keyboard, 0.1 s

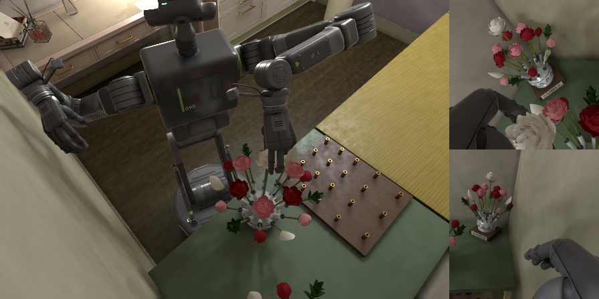R -443 673 513, 51 86 -8, 27 -25 -93, 96, tips 15 -12 123, 21 106 124, 4 106 125, -13 107 122, -28 104 102. L 103 665 418, 1 100 -4, -16 4 99, 67, tips 15 -9 125, 23 -92 128, 6 -89 126, -10 -43 56, -22 -42 51. Base. Camera 1092, -3 83 55, 100 3 0

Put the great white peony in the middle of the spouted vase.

L> f7 x15
